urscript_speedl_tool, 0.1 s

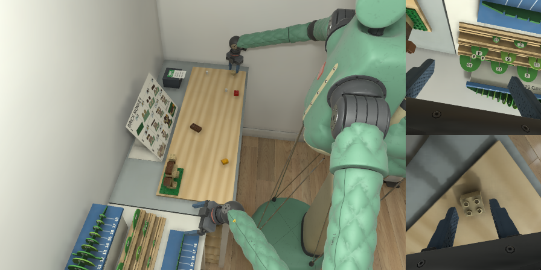R 201 1302 1678, 0 100 0, 77 0 -63, 48. L -54 1161 527, -74 64 18, -24 0 -97, 110. Base. Camera 2112, -1 77 64, 100 1 0

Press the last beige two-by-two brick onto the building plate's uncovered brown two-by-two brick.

speedl(in_tool([-0.001, -0.001, 0.060, 0.02, -0.02, -0.16]), a=5) # right
rq_move(145) # right
speedl(in_tool([0.000, 0.000, 0.000, 0.00, 0.00, 0.00]), a=5) # left
rq_move(0) # left
set_base([0.000, 0.000, 0.00])
